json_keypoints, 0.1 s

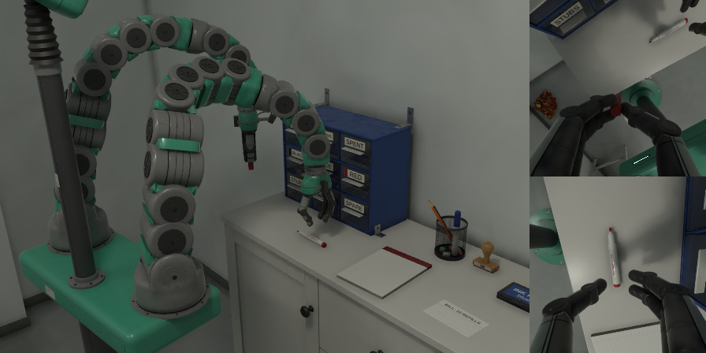R 548 -236 80, 6 5 -100, 98 -18 5, 29, tips 0 -24 145, 12 23 147, -12 23 147. L 523 1 219, 0 0 -100, -64 -77 0, 3, tips 0 11 145, 12 -9 146, -12 -9 146. Camera -593 -1223 820, 64 67 -37, 71 -70 -5
{"right": {"points": [540.5, -241.2, 200.0, 523.3, -231.2, 79.1, 571.8, -240.3, 81.6], "thumb": [0.0, -23.8, 145.3], "index": [11.5, 22.8, 146.7], "middle": [-11.5, 22.8, 146.7]}, "left": {"points": [522.6, 1.2, 339.1, 515.2, -7.6, 219.1, 529.8, 9.7, 219.1], "thumb": [0.0, 11.1, 144.6], "index": [11.5, -8.5, 146.2], "middle": [-11.5, -8.7, 146.2]}}

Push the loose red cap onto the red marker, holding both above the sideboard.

{"right": {"points": [544.9, -218.7, 174.5, 521.4, -214.7, 54.4, 570.2, -221.1, 54.7], "thumb": [0.0, -23.9, 145.3], "index": [11.5, 22.8, 146.6]}, "left": {"points": [522.8, 1.4, 339.1, 516.1, -6.5, 219.1, 529.0, 8.8, 219.1], "thumb": [0.0, -13.8, 130.6], "index": [11.5, 11.9, 135.7], "middle": [-11.5, 12.2, 135.2]}}
